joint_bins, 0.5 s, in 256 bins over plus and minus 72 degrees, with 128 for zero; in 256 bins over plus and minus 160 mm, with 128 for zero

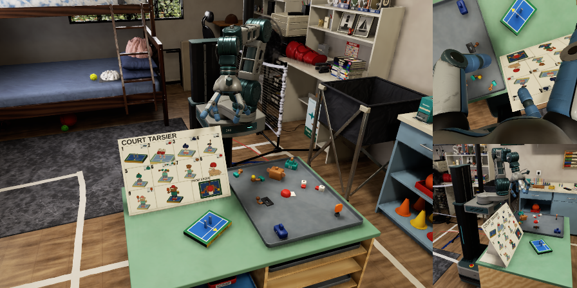R joints -15 66 -29 129 -19 63 120, 433 -119 353, 28 -11 -95, -86 -48 -20, 71, tips 0 -43 158, 124 0 138, 0 47 158, -124 0 138. Torso joints 579. Base. Camera 1481 -499 839, -84 27 -47, 31 95 0

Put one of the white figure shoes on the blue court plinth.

113 111 127 144 140 113 82 83 128 130 128 128 128 128 128 123 127 128 128 128 128 128 128 128
